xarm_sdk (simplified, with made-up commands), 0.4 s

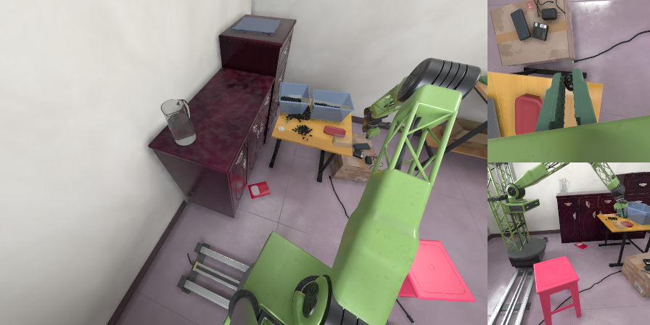R 1104 -43 656, 29 -31 -90, -86 -50 -10, 13. Base. Camera 0 235 1449, 49 32 -81, 55 -84 0
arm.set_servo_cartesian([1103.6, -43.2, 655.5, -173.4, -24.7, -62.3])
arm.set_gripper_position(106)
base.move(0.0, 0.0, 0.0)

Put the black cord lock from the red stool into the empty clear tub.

arm.set_servo_cartesian([1103.7, -43.0, 655.1, -173.4, -24.6, -62.3])
arm.set_gripper_position(82)
base.move(3.3, -14.4, 6.7)
